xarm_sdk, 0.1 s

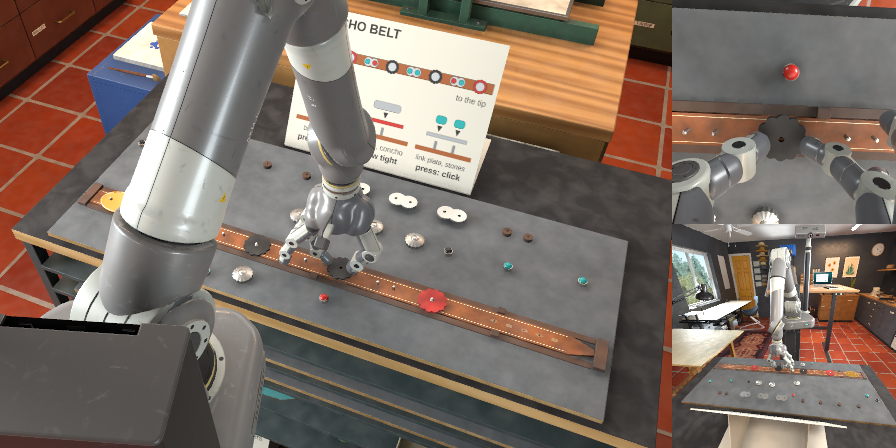R 426 -187 53, 0 0 -100, 31 95 0, 27, tips 0 -25 176, 30 94 176, 0 25 178, -30 95 176. Base. Camera -344 -231 958, 69 5 -73, 7 -100 1
arm.set_servo_cartesian([426.3, -187.2, 53.0, -180.0, 0.0, 162.0])
arm.set_gripper_position(151)
arm.move_thumb(0.0, -25.3, 176.0)
arm.move_index(30.3, 94.2, 176.2)
arm.move_middle(0.0, 25.1, 178.1)
arm.move_ring(-30.3, 95.1, 175.9)
base.move(0.0, 0.0, 0.0)

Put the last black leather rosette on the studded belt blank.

arm.set_servo_cartesian([427.1, -186.6, 44.9, -180.0, 0.0, 162.0])
arm.set_gripper_position(68)
arm.move_thumb(0.0, -18.9, 174.3)
arm.move_index(30.3, 94.1, 176.3)
arm.move_middle(0.0, 15.5, 175.3)
arm.move_ring(-30.3, 95.0, 176.0)
